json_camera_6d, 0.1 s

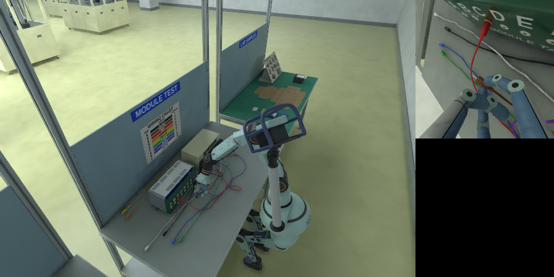R -65 369 1606, -33 94 11, 48 7 88, 18, tips 0 28 100, 11 1 143, -11 1 143. Base. Camera 1350, -1 -79 -61
{"arm": {"position": [-0.065, 0.369, 1.606], "rotation": [-0.815, -0.340, 0.470, 0.477, 0.067, 0.876], "gripper": 0.018, "thumb": [0.000, 0.028, 0.100], "index": [0.011, 0.001, 0.143], "middle": [-0.011, 0.001, 0.143]}, "base": [0.000, 0.000, 0.000]}

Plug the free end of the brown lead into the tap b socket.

{"arm": {"position": [-0.066, 0.360, 1.600], "rotation": [-0.815, -0.339, 0.470, 0.477, 0.067, 0.876], "gripper": 0.003, "thumb": [0.000, 0.028, 0.100], "index": [-0.007, 0.000, 0.133], "middle": [0.008, 0.000, 0.133]}, "base": [0.000, 0.000, 0.000]}
